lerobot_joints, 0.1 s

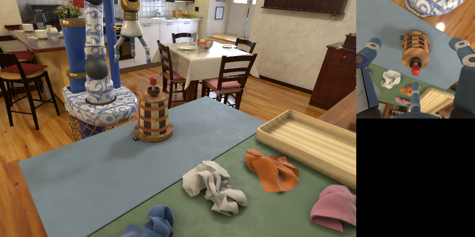R joints 28 -20 30 109 9 88 -88, 318 61 346, 0 -1 -100, 3 100 -1, 132, tips 0 -74 147, 64 37 147, -64 37 147. Torso joints 483. Base. Camera 1170 -424 598, -65 58 -49, 65 76 4
{"j1.pos": 27.8, "j2.pos": -19.6, "j3.pos": 30.0, "j4.pos": 108.9, "j5.pos": 9.0, "j6.pos": 88.5, "j7.pos": -87.7, "grip.pos": 93, "thumb_x.pos": 0.0, "thumb_y.pos": -74.4, "thumb_z.pos": 146.8, "index_x.pos": 63.7, "index_y.pos": 36.6, "index_z.pos": 147.0, "middle_x.pos": -63.7, "middle_y.pos": 36.6, "middle_z.pos": 146.9, "t1.pos": 483.4, "forward.pos": 0.0, "left.pos": 0.0, "turn_left.pos": 0.0}

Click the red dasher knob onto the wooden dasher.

{"j1.pos": 27.6, "j2.pos": -21.4, "j3.pos": 28.2, "j4.pos": 110.1, "j5.pos": 9.1, "j6.pos": 89.8, "j7.pos": -89.3, "grip.pos": 100, "thumb_x.pos": 0.0, "thumb_y.pos": -81.3, "thumb_z.pos": 146.8, "index_x.pos": 70.5, "index_y.pos": 40.6, "index_z.pos": 147.0, "middle_x.pos": -71.4, "middle_y.pos": 40.8, "middle_z.pos": 146.9, "t1.pos": 483.4, "forward.pos": 0.1, "left.pos": -0.1, "turn_left.pos": 0.0}
